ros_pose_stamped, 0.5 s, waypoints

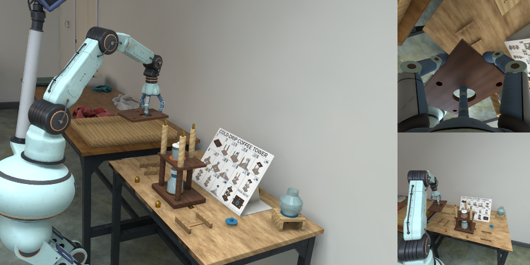R 498 227 321, 1 1 -100, 33 -94 0, 74, tips 0 -42 146, 42 23 146, -40 22 146. Base. Camera -340 -1540 839, 52 80 -30, 85 -52 9
pose: {position: {x: 0.4982, y: 0.2273, z: 0.3211}, orientation: {x: -0.986, y: -0.166, z: -0.005, w: 0.002}}
gripper: {position: 0.0744}
thumb: {thumb_x: 0.0000, thumb_y: -0.0425, thumb_z: 0.1456}
index: {index_x: 0.0417, index_y: 0.0228, index_z: 0.1460}
middle: {middle_x: -0.0401, middle_y: 0.0217, middle_z: 0.1460}
base: {forward: 0.0000, left: 0.0000, turn_left: 0.000}

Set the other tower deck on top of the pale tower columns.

pose: {position: {x: 0.5018, y: 0.1085, z: 0.3724}, orientation: {x: -0.949, y: 0.316, z: 0.000, w: -0.001}}
gripper: {position: 0.0594}
thumb: {thumb_x: 0.0000, thumb_y: -0.0095, thumb_z: 0.1336}
index: {index_x: -0.0041, index_y: -0.0010, index_z: 0.1251}
middle: {middle_x: 0.0046, middle_y: -0.0025, middle_z: 0.1239}
